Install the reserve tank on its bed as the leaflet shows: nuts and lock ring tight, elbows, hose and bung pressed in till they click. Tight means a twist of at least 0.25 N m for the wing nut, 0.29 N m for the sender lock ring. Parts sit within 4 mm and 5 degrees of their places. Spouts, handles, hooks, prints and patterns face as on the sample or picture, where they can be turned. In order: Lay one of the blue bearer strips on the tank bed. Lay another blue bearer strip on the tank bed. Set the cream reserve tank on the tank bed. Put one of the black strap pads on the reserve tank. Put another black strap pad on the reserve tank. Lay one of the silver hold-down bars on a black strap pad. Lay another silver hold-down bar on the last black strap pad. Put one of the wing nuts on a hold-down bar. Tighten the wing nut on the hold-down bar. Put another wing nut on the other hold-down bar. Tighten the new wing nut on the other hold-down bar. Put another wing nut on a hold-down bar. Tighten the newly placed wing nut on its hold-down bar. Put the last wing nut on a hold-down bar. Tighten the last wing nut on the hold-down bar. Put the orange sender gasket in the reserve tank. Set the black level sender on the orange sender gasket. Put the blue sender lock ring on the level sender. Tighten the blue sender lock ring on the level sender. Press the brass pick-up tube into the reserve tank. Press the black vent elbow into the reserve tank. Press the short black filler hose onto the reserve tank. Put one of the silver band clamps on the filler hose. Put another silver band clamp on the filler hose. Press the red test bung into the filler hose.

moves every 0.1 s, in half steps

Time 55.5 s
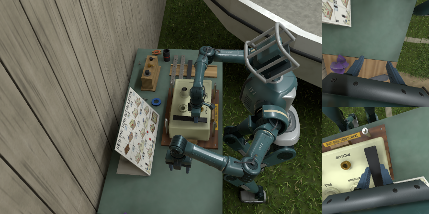C551 R524853513499600500484500401029e543802585 L499827421500600499598499478064e568795403

R498516504
R497520505500498500500
R497520503500498500500
R498520501
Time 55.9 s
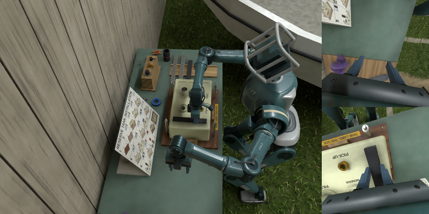C551 R524857513499600500486500401029e543805586 L499827421500600499598499478064e568795403

R498516501
R498512501
R500508500
R500506500
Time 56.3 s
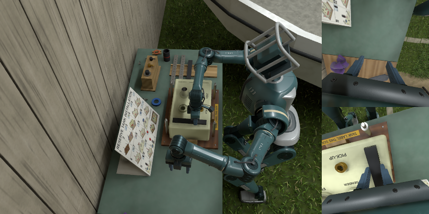C551 R523859514499600500486500401029e543806586 L500827421500600499598500478064e568795403

R500508500
hold
L500500500
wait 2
R501508502
hold
R498508501500498500500
R497508500
R499508498
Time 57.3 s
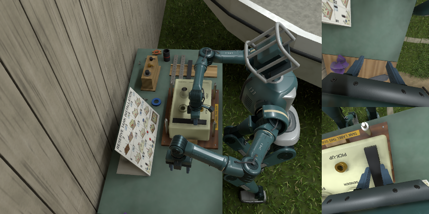C551 R523859514500600500487500401029e543806586 L500827421500600499598500478064e568795403

R500508497500502500500
R503508497
R504508499
R503506500
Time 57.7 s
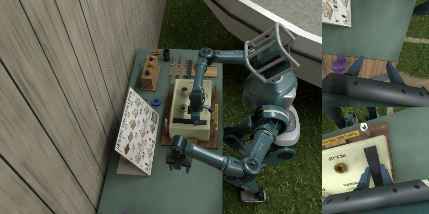C551 R524860513499600500486500401029e543806586 L500827421500600499598499478064e568795403

R497502503
hold
hold
hold
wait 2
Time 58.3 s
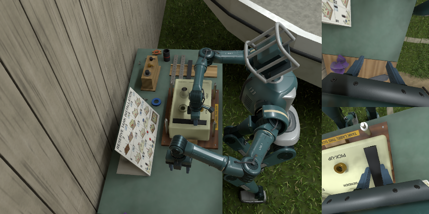C551 R524860513500600500486500401029e543806586 L500827421500600499598500478064e568795403

R498502501500500500510
hold
hold
R501502502
R501496502
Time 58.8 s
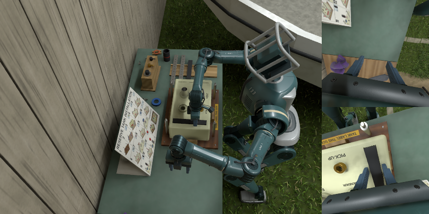C551 R523860513500600500487500401038e543806586 L500827421500600499598499478064e568795403

R501484504
R500470513500504500500
R500460526500510500500
R501458548500518500507
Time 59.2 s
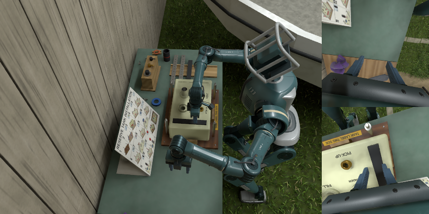C551 R523854516500600501483500401039e543803589 L500827421500600499598499478064e568795403

R498462574500526500500
R497468592500532500500
R499474604500536500500
R499476607500538500500
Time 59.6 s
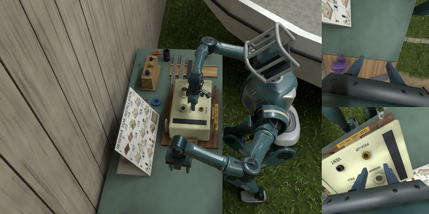C551 R523847535499600500461500408046e547800606 L499827421500600499598499478064e568795403

R499478607500538500500
R500480608502538499500
R500482608502538499500e548488579
R497486608502538499500
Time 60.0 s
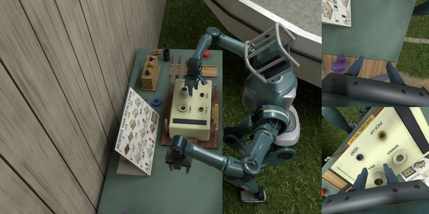C551 R523843558499600500437500422046e556798625 L499827421500600499598499478064e568795403

R497492608500538500500
R500502608500536500500
R499512607502536499500
R499524604502536499500
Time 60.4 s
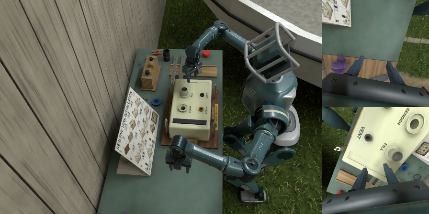C551 R523843581499600500418499443046e569800640 L500827421500600499598499478064e568795403

R499534604500536500500
R498540602500536500500
R498542599500536500500
R498550597502534499500e551518531
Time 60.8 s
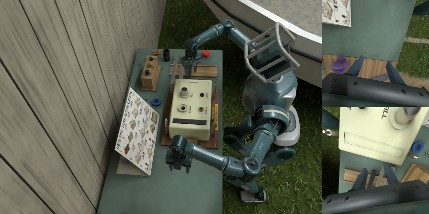C551 R523851603499600500406499467046e581806650 L500827421500600499598499478064e568795403

R499558591502532499500e547518526
R499566585501530502500e543520522
R500574580501528502500
R499576578500526500500
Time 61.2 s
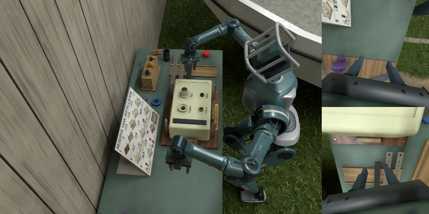C551 R522865622499600500401499489046e590810654 L500828421500600499598499478064e568795403

R499576578500526500500
R499574572500526500500
R500566564501522502500
R499550550501518502500
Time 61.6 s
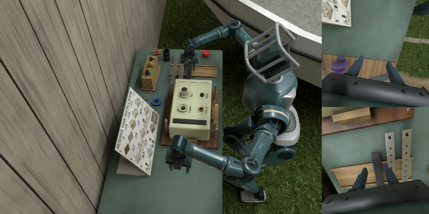C551 R522880637500600500400500508046e594815656 L500827421500600499598499478064e568795403

R499532534500512500500
R499518518500506500500
hold
hold
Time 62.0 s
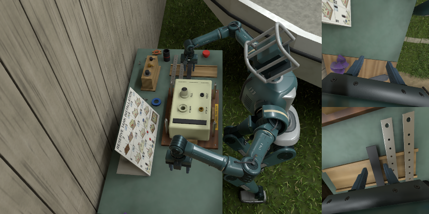C551 R522885642500600500401500513046e595816656 L500827421500600499598499478064e568795403

R500500500
hold
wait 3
R500508500
R500516500
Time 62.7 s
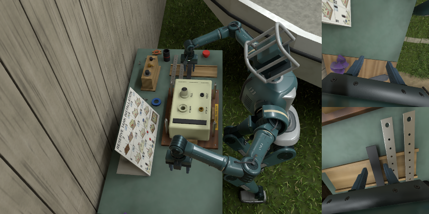C551 R522886642500600500401500513046e595816656 L500827421500600499598499478064e568795403

R497526500
R497530500
R500524500
R500514500
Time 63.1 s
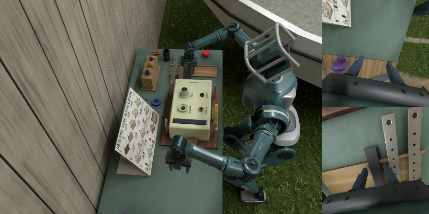C551 R522892642500600500401500513046e594818655 L499827421500600499598499478064e568795403

hold
hold
R500500500500500500460
R500500500500500500460
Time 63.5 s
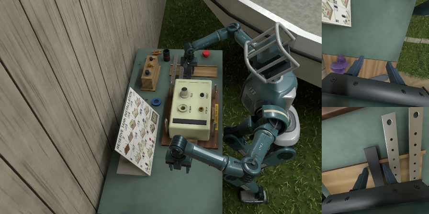C551 R522892642500600500401500513037e593818655 L500827421500600499598499478064e568795403

R500500500500500500460
hold
hold
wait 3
R499492496500504500500
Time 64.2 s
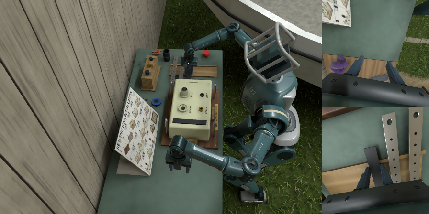C551 R522892642500600500401500513029e593818655 L500827421500600499598499478064e568795403

R498480488500510500500
R498464478500518500500
R496450470500524500500
R496438460500530500500
